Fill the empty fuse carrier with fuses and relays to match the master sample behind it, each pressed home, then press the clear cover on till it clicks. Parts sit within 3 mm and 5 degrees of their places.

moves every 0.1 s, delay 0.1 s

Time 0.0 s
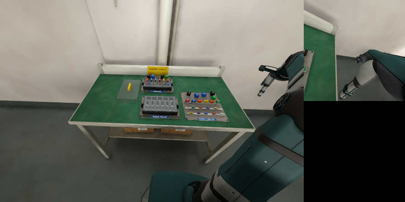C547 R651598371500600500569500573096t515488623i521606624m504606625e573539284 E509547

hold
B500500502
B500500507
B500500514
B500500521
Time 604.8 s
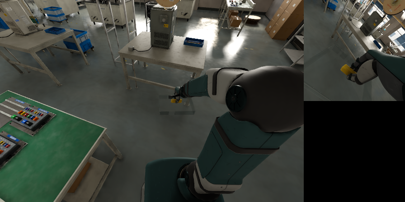C550 R541642376500600500502500600010t517531625i528554626m505559626e543530281 E500550

Ri491479489 B500500466
B500500471
B500500475
R500500500t507529488i496482491 B500500481
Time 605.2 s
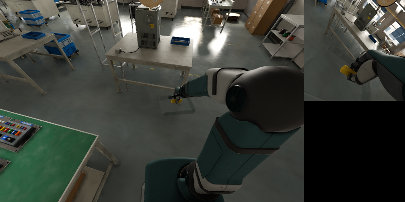C550 R541642376500600500502500600010t515531625i521556626m505558625e543530281 E500550

B500500486
R499499500 B500500492
Ri492480490
B502500502
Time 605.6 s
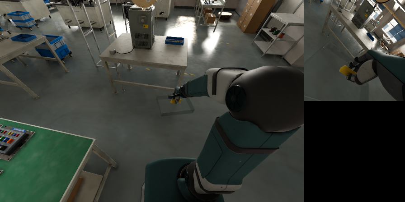C550 R540642376500600500502500600010t516531625i527554625m505559626e543530281 E500550

B506500505
Rt507530488i497482492 B512500510
B517500514
Rt505529488i500483492m500496498 B521500518
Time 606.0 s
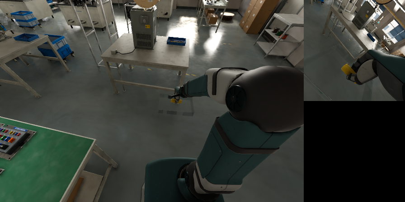C550 R540642376500600500502500600009t518532625i517557626m505555624e543530281 E500550

Rt504529488i503483493 B525501522
Rt501527489m500496498 B530501526
Rt499526489i503479492m500495497 B535501527
R499500501500499500500i500478491 B539501530
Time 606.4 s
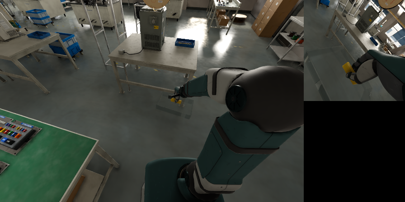C550 R540641376500600500502500600009t521534624i521560627m505556624e543530282 E500550

B543501534
R499500500500500500500t500526490i497477490m500492496 B547502538
R500500500t500525490i502479492 B550502541
B554502543
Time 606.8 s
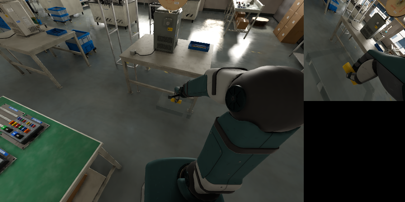C550 R540642376500600500501500600009t520533624i521559626m504556624e543530281 E500550

Ri499478491 B557502545
B560503549
B562503551
B565503552
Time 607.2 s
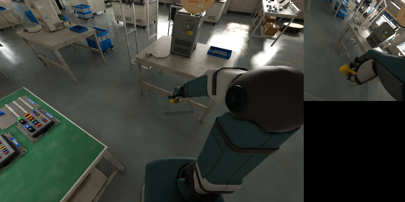C550 R540642376500600500501500600010t515530625i528552625m504558625e542530281 E500550

Rt504530488i491484491m500490495 B567503553
B569504556
B571504557
R499499500 B572504557
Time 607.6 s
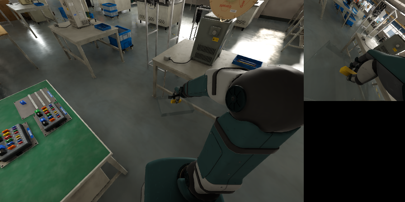C550 R540642376500600500501500600010t515530625i527552624m504558624e542530281 E500550

B572504557
B573504558
B574504559
Rt506531488i493484492 B574505560
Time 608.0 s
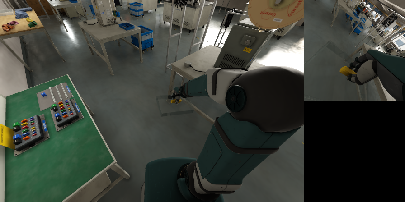C550 R540642376500600500501500600010t515530625i527552624m504558624e542530281 E500550

B573505559
B572504556
Ri497485493 B572504555
B571504557
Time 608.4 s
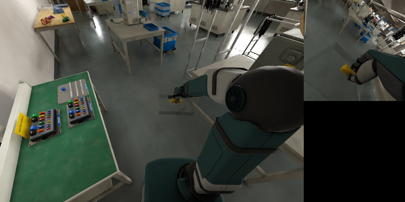C550 R540642376500600500501500600010t517531625i520556625m504556623e542530281 E500550

B569504555
Rt502529488i501484494m501494497 B566504553
B564504551
B562504549
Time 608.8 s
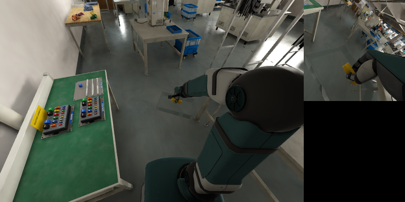C550 R540642376500600500501500600009t520533624i518559626m504555623e542530281 E500550

Rt498527489i502480492 B560503546
B557503543
B553503542
Rt497526489i499479491 B550503539
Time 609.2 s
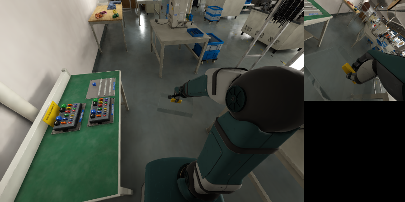C550 R540642376500600500501500600010t518533624i521559626m505557624e542530281 E500550

B546502534
B542502530
Ri503481493m500491496 B538502528
R500499499 B534501524
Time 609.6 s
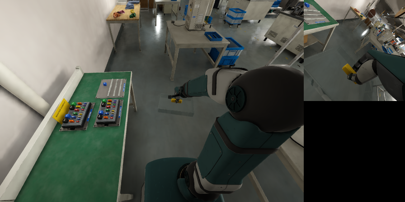C550 R540642376500600500501500600010t515533624i516558626m504557624e542530281 E500550

B530501519
B525501516
R501499499i500481492m501489495 B521501513
B516500509
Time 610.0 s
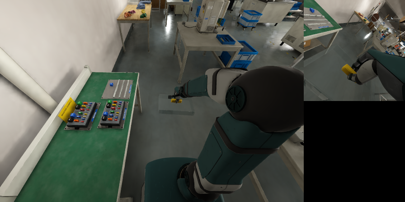C550 R540642376500600500501500600010t514533624i520558626m504558625e543530281 E500550

B511500506
B506500505
B504500503
B508500502
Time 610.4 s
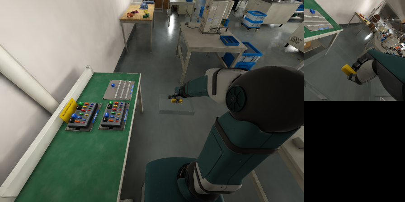C550 R540642376500600500501500600010t514533624i519558626m505558625e543530281 E500550

B518500502
B529500499
B540500496
B549500495
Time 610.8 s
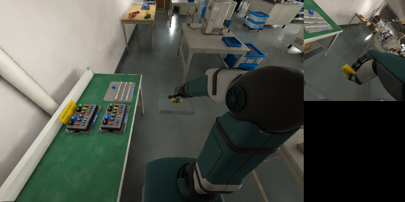C550 R540641376500600500501500600010t514533624i519558626m505558625e543530282 E500550

B556500495
B561499495
B564499496
B565499498
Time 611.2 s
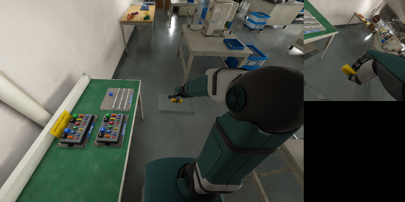C550 R540642376500600500501500600010t514533624i519558626m505558625e543530281 E500550

B564499498
B560499499
B554499500
B547499500
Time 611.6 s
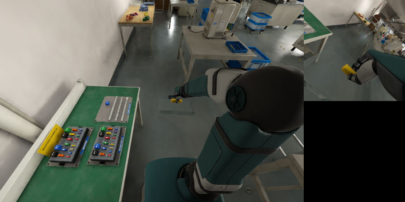C550 R540642376500600500501500600010t514533624i519558626m505558625e543530281 E500550

B538499501
B527499501
B516499502
hold
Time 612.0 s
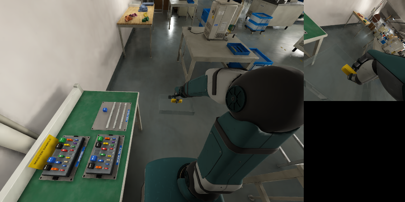C550 R540642376500600500501500600010t514533624i519558626m505558625e543530281 E500550

hold
R500499499t502526490m499489494
hold
hold
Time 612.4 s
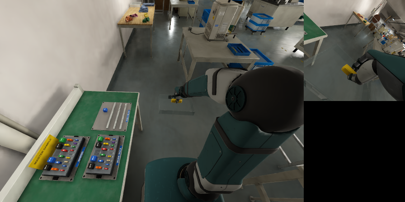C550 R540642376500600500501500600010t514533624i519558626m504557624e543530281 E500550

hold
B500500500
B506500498
B519500493
